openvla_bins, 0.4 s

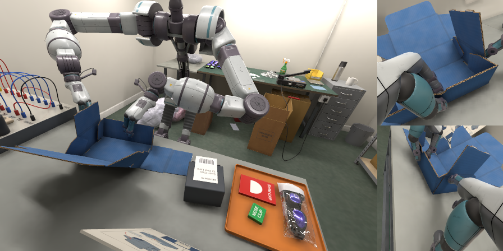R -487 -38 829, -9 86 50, 55 47 -70, 70, tips 24 26 134, 41 179 117, 8 54 93. L -262 27 768, -36 82 45, 22 -39 89, 0, tips 22 -46 152, 28 -64 153, 6 -65 153. Base. Camera 491, 9 -85 -51

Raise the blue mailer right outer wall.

108 126 150 129 152 164 146 128 128 128 121 124 134 128 128 128 128 128 128 128 128 128 0 128 128 128 128 128 128 128 128 128 128 128 128
